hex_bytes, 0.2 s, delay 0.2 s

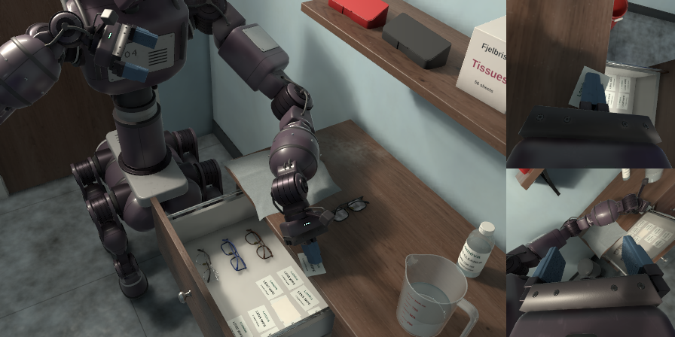R -234 571 1008, 92 38 2, -9 27 -96, 94. L 152 953 745, 34 71 -61, -88 1 -48, 0. Camera 1826, 1 67 74, 100 -1 0

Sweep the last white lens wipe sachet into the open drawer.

8008007FF8008008000007F88F67CA800800800FFF
